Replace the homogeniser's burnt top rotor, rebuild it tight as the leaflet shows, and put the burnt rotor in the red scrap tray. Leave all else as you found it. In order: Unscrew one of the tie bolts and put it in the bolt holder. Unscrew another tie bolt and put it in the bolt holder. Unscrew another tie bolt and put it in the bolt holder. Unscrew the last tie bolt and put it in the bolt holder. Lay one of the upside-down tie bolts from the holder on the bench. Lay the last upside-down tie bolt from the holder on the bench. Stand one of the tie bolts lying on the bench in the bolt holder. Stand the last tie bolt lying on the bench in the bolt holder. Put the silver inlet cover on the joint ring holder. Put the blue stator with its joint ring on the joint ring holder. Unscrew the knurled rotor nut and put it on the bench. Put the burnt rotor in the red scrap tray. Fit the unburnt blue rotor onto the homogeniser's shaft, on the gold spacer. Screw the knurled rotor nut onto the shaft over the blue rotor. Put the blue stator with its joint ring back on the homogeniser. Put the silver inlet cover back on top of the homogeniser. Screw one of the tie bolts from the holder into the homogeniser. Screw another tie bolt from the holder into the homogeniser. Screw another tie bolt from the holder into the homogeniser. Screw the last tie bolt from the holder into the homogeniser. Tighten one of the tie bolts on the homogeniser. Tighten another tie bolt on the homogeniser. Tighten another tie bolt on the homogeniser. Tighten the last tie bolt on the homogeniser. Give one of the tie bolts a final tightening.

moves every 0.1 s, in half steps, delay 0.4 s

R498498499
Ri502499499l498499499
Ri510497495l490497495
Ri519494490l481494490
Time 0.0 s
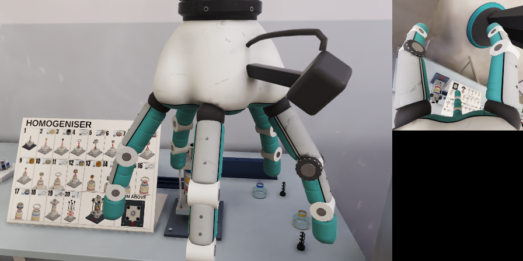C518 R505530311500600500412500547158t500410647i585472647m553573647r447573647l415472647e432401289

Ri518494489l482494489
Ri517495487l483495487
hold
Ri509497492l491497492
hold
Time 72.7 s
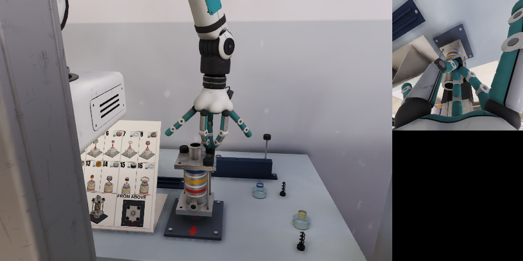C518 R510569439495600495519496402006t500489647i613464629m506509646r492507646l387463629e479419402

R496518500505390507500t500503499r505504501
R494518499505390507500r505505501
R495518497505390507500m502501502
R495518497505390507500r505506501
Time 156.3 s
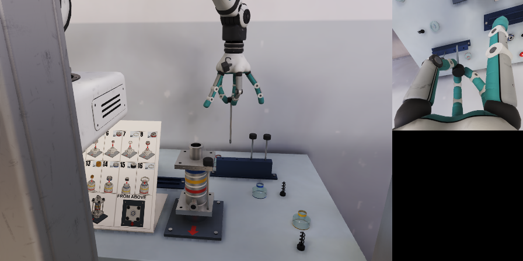C518 R532553490499600499489501599019t500484645i595470643m511515645r490514645l411471645e483439419

R497516496501500498500t500520486r511486490
Rt500515491m492487492r508491494l501500501
hold
hold
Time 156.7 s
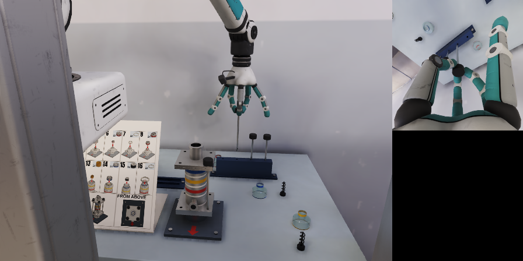C518 R536565495499600500512500599019t500484645i595470643m511515645r490514645l411471645e487449423

hold
hold
hold
R496496498l499500499
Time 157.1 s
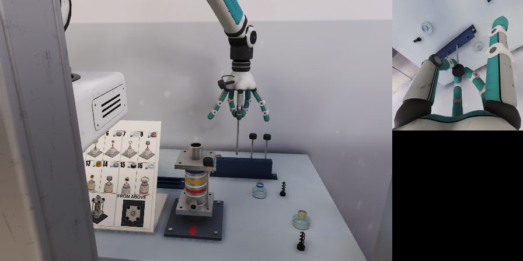C518 R536566495500600500512500599019t500483645i595470643m511515645r490514645l412471646e487449423

hold
hold
R499498497
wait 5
R498508492505500498500
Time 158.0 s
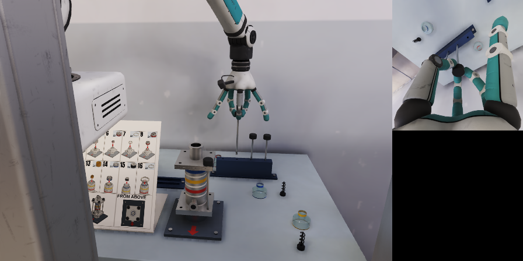C518 R536566495500600500512500599019t500483645i595470643m511515645r490514645l411471645e486449423

R495520488511500497500
R497522489510500499500
R498518495
R498510499
hold
Rt500517490m492486491r509489493
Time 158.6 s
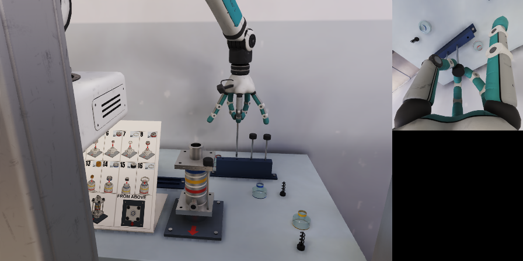C518 R535569493501600505512495599019t500483645i595469643m511515645r490514645l411471645e487447422

R499500497t500515491m492487492r509490494
R499504497
R499526497t500518489m491485490r510489492
R499552497t500520487m489483489r511487490
R497572494t500522485m488483488r512483487
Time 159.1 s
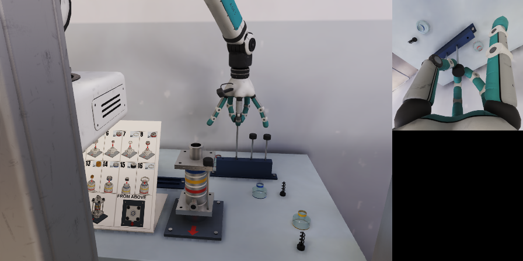C518 R535571493501600506512494599019t500483645i595470643m511515645r490514645l411471645e487448423

R500558500t500508494m493493494r505491493
R498528499501500498500t500508495r505491494
Rm493492494
Rt500509495r506491494
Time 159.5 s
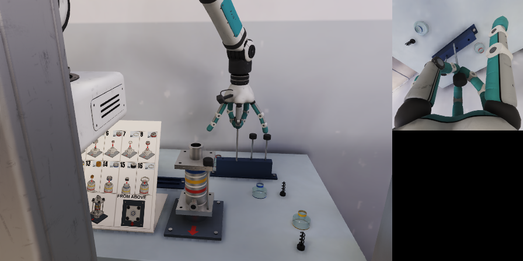C518 R535578493501600505512495599001t500494639i595470643m507507641r495508642l411471645e488451424

R499496497
Rt500507496i504498497m495494496r505494496
Rt500502498i501499499m498498498r502498498
Rt500499500i501500500m500500499r500500499
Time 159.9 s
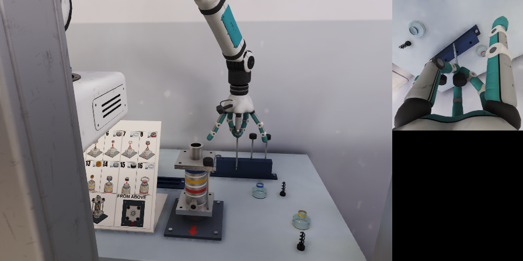C518 R535584493501600505512494599001t500494640i595470643m507507641r495508642l411471645e489456425

Rm500500499r499500499
Rt500499499i502500499m500500499r499500499
Rm500501500r499500500
Rt500494501i503499498m503504501r497504501l496499498
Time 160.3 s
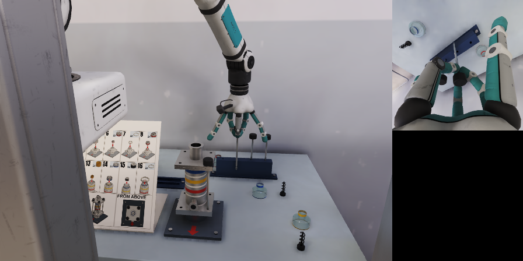C518 R535584493501600505512494599003t500493640i593470644m507508642r494509642l411471645e489456425

Rt500487504i508497495m506509503r494508503l489497494
Rt500487505i512496491m507510503r494509503l484495491
Rt500490504i509497493m505508503r495507503l485495490
R499496497t500494503i507497494l489496492
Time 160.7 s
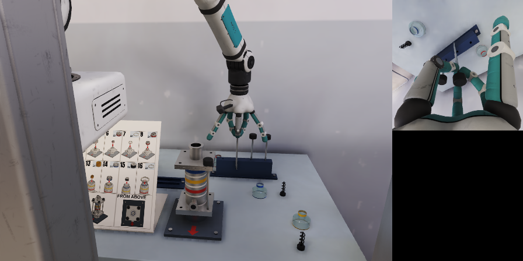C518 R535584493501600505512494599008t500490640i596469643m508510642r493510642l410471645e489456425

R499484497497500501500i507497494r498503501l492497493
R498470499i506498494m500501501
R498458499495500502500l497499497
R498456499492500502500
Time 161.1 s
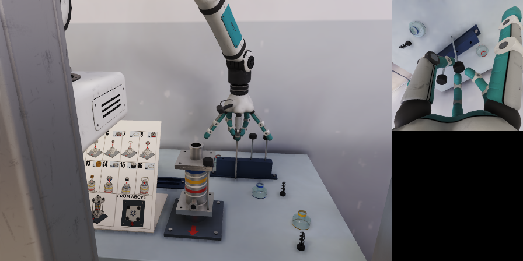C518 R535583493501600506512494599032t500476646i606466635m515520646r486519646l393465634e489456425

R498470499
R499488497497500501500i502499498
Ri502499498
hold
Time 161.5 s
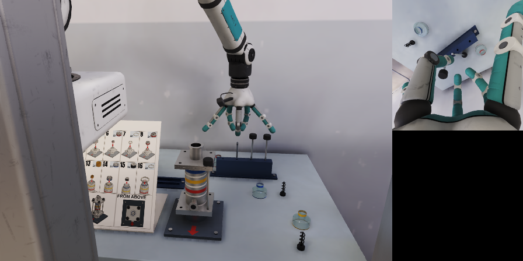C518 R535577493500600502512498599035t500475647i609464633m515521646r485521646l388464630e488454425

hold
R492492485500522500500t500502500i505499495m499499500r501499500
R486484467500548500500t500505500m497496500r503496500
R480476448500578500500t500508500m495493500r504493500
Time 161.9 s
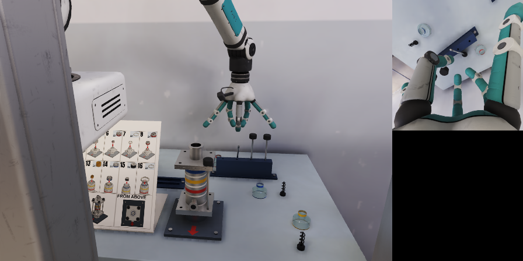C518 R535575493500600500512500599035t500475647i608465634m515521647r485521646l388463629e488453425

R474472434500598500500t500510500m494491500r506492500
R472472426500608500500t500508500m493491500r507491500
R472472426500612500500t500505500m497495500r503496500
R472472426499612502500t500504500m497496500r503496500
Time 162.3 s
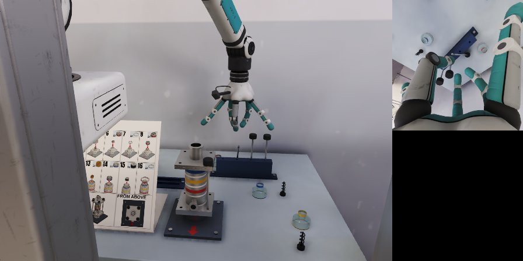C518 R534573489500600500535500594030t500478647i608465633m514519647r487519647l388463629e487449423

R471474428499612502500t500504498i504499497m498497498r502497498l501500501
R471476428499612502500t500502500i505498496m499498500r501498500l499500500
R472478426498610499500m499499499
R472480426498610499500m499500500
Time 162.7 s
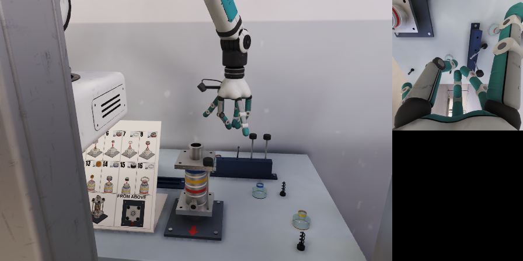C518 R528567474500600501592499540010t500487647i608465633m508510647r492511647l388463629e484435416

R471484428499612502500
R472486426501614503500
R471488423499616502500
R469488422499616502500l498499498
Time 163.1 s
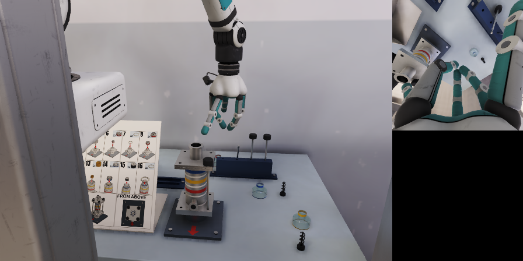C518 R521562457501600500587500451006t500490647i612464630m507508647r493509647l388464630e479422405

R469490422501616503500
R470492420503616506500
R472492421502614508500l500500499
R475502432502602508500
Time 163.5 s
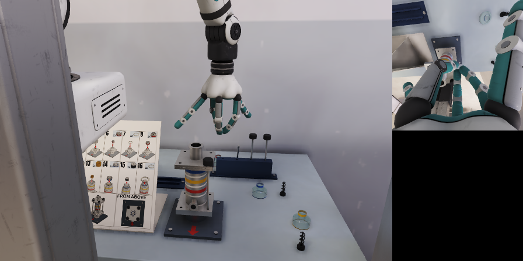C518 R515560441499600501520501402006t500490647i611464630m507509647r493509647l388464630e476414396

R478520447502580508500l499500499
R487536466501554507500l498499498
R495546484498528504500l498499498
R498544495497510501500l497499497
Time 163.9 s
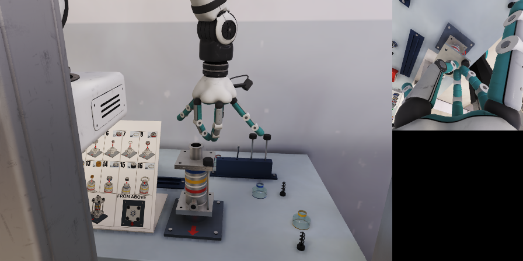C518 R510559427497600504449502414006t500490647i611464630m507509647r493509647l388464630e473410389

R499536497500502500500
R498522499501478498500
R498516499505436496500r502499499
R498516499506406494500
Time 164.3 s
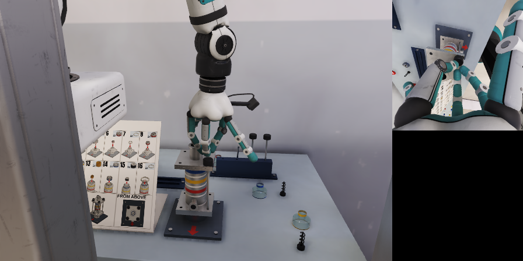C518 R507567421495600506422500437006t500490647i611464630m507509647r493509647l390464631e477411388

R500516500506394494500t500501499m500502502
R499516502504390493500m500503502r504500499
R499514502504390493500t500502499
R498514504506390494500m500505503
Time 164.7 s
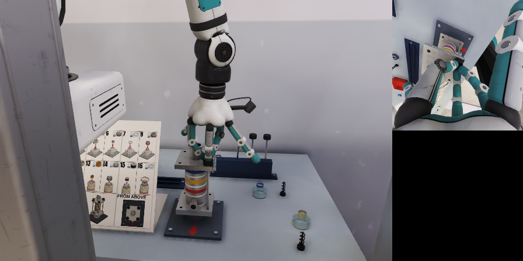C518 R507569420495600507443503418005t500489647i611464630m506507645r492509647l389464631e480413390

R499514502506390494500t500503499r505501500
R499514502506390494500m501506503r506501500
R499514502506390494500t500503498r507502500
R500514504507390495500m502507504r507502500
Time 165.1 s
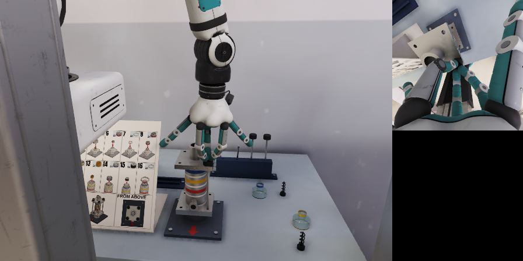C518 R507569420495600506528507404005t500488647i611464630m505506645r491507646l389464631e480413390

R499514502506390494500
R499514502506390494500t500502499m504507505
R498514504506390494500m505508505r507501499
R498514504506392494500r508500498
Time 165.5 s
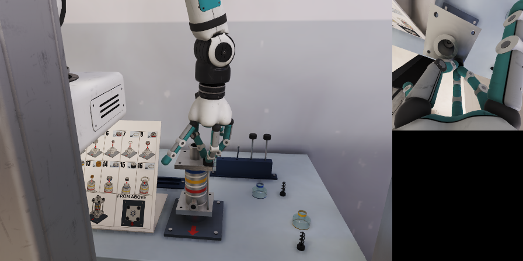C518 R507569420495600506588507454004t500490646i611464630m503506645r491509647l389464631e480413390

R498514504506390494500m506509505
R498514504505390496500m506509506r509500498
R498514504505390496500t500502500m507509506
R496514503506390494500r509499497
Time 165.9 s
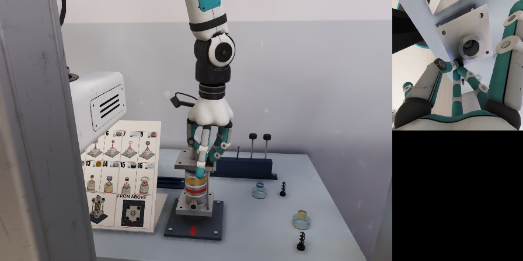C518 R508569420496600506595502531004t500490646i611464630m504507645r491509648l389464631e479413390

R496514503506390494500t500501500
R495516504505392496500m507509505r509498496
R495516504503390495500m508508505r507497496
R494516503504390493500t500499501m509508505r502498498
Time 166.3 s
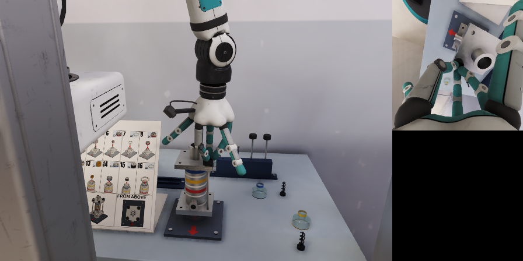C518 R508569420496600507544496590005t500491646i611464630m504508646r492510648l389464631e480413390

R492516502506390494500r501497498
R493516501506390494500m510508506
R493516501506390494500t500498502r502498499
R493516501506390494500m511508506
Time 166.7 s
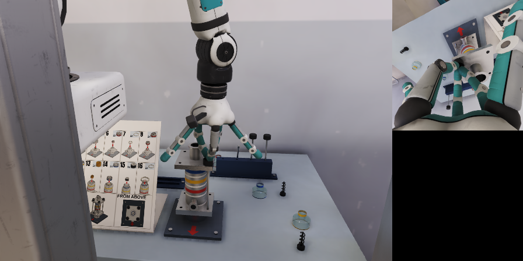C518 R508569420495600506467493594005t500491646i611464630m504509646r492511648l389464630e480413390

R494516499506390494500t500497502m512508506
R494516499506390494500
R495516497503398495500m513507506r504501499
R495516497502434496500r505501498
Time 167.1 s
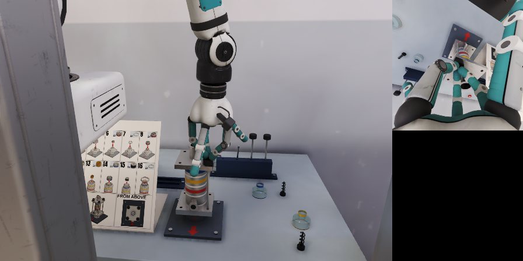C518 R508569421496600506414493551005t500491646i611464630m504509646r491510648l388464630e480413390

R496516495501474498500r506501498
Rr505501499
Rm514508507r503501500
R497514496t500499500
